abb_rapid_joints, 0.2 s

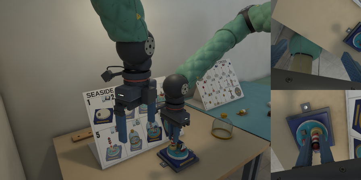R joints 95 60 -126 132 -111 66 7, 518 -269 92, 0 0 -100, 94 -35 0, 15. L joints 135 1 -140 128 -65 31 -88, 511 -48 249, 0 0 -100, 0 -100 0, 110. Torso joints 820. Camera 254 270 490, 60 -73 -32, -78 -63 -4
T_ROB_R: MoveAbsJ [94.9,59.6,-125.6,132.5,-111.0,65.8,7.2], vmax, fine, tool0;
T_ROB_R: g_MoveTo 14.8;
T_ROB_L: MoveAbsJ [134.9,0.9,-140.0,128.4,-65.1,30.9,-88.4], vmax, fine, tool0;
T_ROB_L: g_MoveTo 110.0;
Set_torso [819.7];

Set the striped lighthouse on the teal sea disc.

T_ROB_R: MoveAbsJ [94.3,59.4,-125.7,132.0,-111.5,65.4,7.1], vmax, fine, tool0;
T_ROB_R: g_MoveTo 0.4;
